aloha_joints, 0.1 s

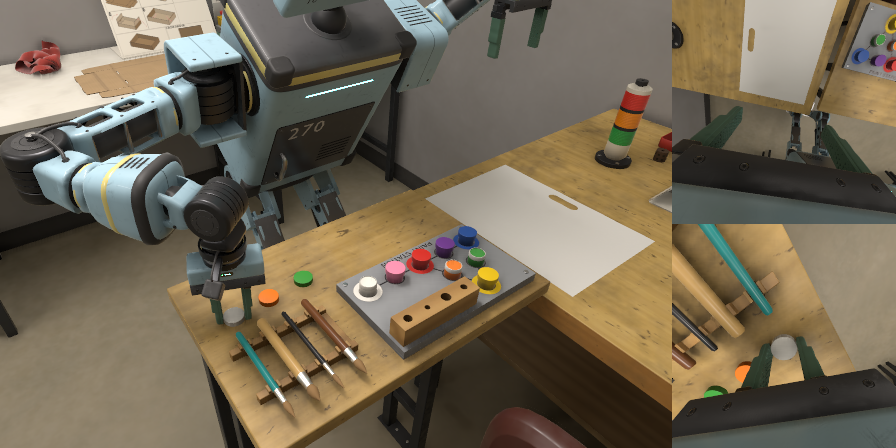R joints 113 76 -85 117 -93 90 -119, 430 -390 14, -1 -1 -100, -34 -94 2, 34. L joints 8 126 60 112 134 -103 52, 367 285 316, 0 0 -100, 0 -100 0, 110. Torso joints 361. Base. Camera 990 -563 610, -67 45 -59, 56 83 0
[0.142, 2.203, 1.040, 1.950, 2.335, -1.790, 0.914, 1.00, 1.975, 1.326, -1.488, 2.047, -1.621, 1.565, -2.075, 0.31, 0.361, 0.000, 0.000, 0.000]

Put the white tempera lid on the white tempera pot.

[0.142, 2.202, 1.040, 1.950, 2.335, -1.790, 0.914, 1.00, 1.984, 1.314, -1.480, 2.048, -1.613, 1.580, -2.063, 0.00, 0.361, 0.000, 0.000, 0.000]
